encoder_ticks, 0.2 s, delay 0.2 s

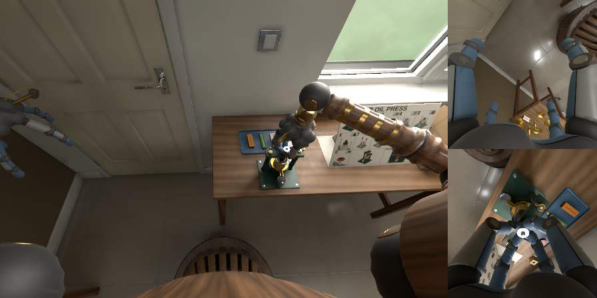R joints 70 67 -97 128 67 -98 68, 514 -283 185, 0 0 -100, 99 -17 0, 19, tips 0 -19 178, 21 -5 178, 6 20 178, -17 6 178. L joints -90 -66 109 111 73 -115 103, 500 608 316, 0 0 -100, 0 -100 0, 195, tips 0 110 179, 110 0 179, 0 -110 179, -110 0 179. Torso joints 383. Base. Camera 104 -4 854, 54 -3 -84, -5 -100 0
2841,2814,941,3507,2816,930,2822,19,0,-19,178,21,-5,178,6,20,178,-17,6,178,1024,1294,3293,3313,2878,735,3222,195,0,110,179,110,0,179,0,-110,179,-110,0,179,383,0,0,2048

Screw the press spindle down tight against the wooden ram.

2839,2822,938,3508,2817,938,3006,4,0,5,163,-14,6,154,-6,-14,155,16,-7,154,1024,1294,3293,3313,2878,736,3222,195,0,110,179,110,0,179,0,-110,179,-110,0,179,384,0,0,2048
